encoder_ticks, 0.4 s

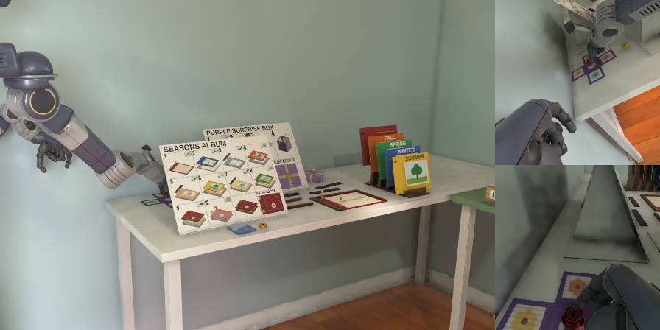R joints 4 47 -57 45 5 -36 96, 699 -6 29, 29 51 -81, 87 -50 0, 13, tips 15 28 124, 15 66 125, 6 45 63, -10 43 56, -22 42 51. L joints -4 -13 -1 144 5 -91 -1, 326 155 170, 4 -6 -100, -99 15 -5, 42, tips 15 -8 118, 15 -86 119, 6 -44 74, -10 -40 66, -21 -39 60. Torso joints 586. Base. Camera -545 -1441 568, 75 63 -22, 64 -77 0
2088,2584,1400,2557,2104,1637,3136,13,15,28,124,15,66,125,6,45,63,-10,43,56,-22,42,51,2003,1899,2040,3687,2104,1010,2032,42,15,-8,118,15,-86,119,6,-44,74,-10,-40,66,-21,-39,60,586,0,0,2048

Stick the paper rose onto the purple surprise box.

2070,2581,1405,2522,2089,1663,3152,0,16,42,119,17,50,120,6,46,63,-10,43,56,-21,42,50,2003,1900,2040,3686,2104,1010,2032,42,15,-7,118,15,-86,119,6,-44,74,-10,-41,66,-21,-39,59,586,0,0,2048
